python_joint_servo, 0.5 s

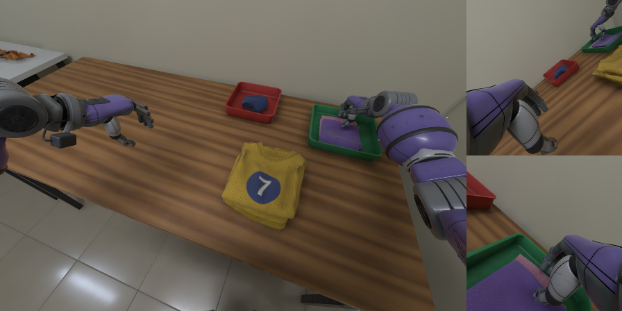R joints 74 34 -22 49 39 -43 -1, 706 -420 49, 20 -3 -98, 97 -13 21, 34, tips 14 22 124, 21 71 125, 4 72 125, -13 72 122. L joints 50 67 -20 121 67 -54 9, 503 240 178, 19 -11 -97, -84 49 -23, 49, tips 15 -15 124, 21 -79 125, 3 -80 126, -13 -80 122. Torso joints 412. Base. Head 0 52. Camera 168 0 506, 62 0 -78, 0 -100 0
right.servo_j([1.296, 0.595, -0.376, 0.859, 0.679, -0.750, -0.010])
right.gripper.move(0.034)
right.move_thumb(0.014, 0.022, 0.124)
right.move_index(0.021, 0.071, 0.125)
right.move_middle(0.004, 0.072, 0.125)
right.move_ring(-0.013, 0.072, 0.122)
left.servo_j([0.868, 1.168, -0.347, 2.114, 1.162, -0.949, 0.152])
left.gripper.move(0.049)
left.move_thumb(0.015, -0.015, 0.124)
left.move_index(0.021, -0.079, 0.125)
left.move_middle(0.003, -0.080, 0.126)
left.move_ring(-0.013, -0.080, 0.122)
torso.move(0.412)
base.move(0.000, 0.000, 0.000)
head.move(0.000, 0.902)

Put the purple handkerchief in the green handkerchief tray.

right.servo_j([1.317, 0.591, -0.378, 0.841, 0.681, -0.754, -0.020])
right.move_thumb(0.015, 0.022, 0.124)
right.move_index(0.021, 0.072, 0.125)
left.move_middle(0.004, -0.079, 0.126)
head.move(-0.002, 0.902)
